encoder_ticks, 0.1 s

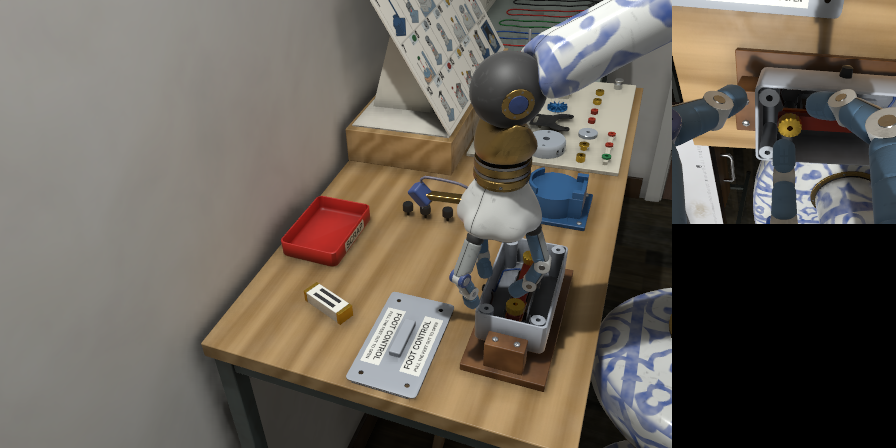R joints -21 -2 7 117 0 65 144, 353 161 109, 1 1 -100, -44 -90 -1, 44, tips 0 -37 147, 23 13 147, -23 13 147. Torso joints 415. Base. Camera 235 748 638, 39 -71 -59, -90 -42 -10
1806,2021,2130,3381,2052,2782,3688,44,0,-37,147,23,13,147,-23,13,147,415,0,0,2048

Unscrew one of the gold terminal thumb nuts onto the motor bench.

1812,1986,2139,3415,2061,2789,3892,30,0,-24,147,18,10,147,-18,10,147,415,0,0,2048
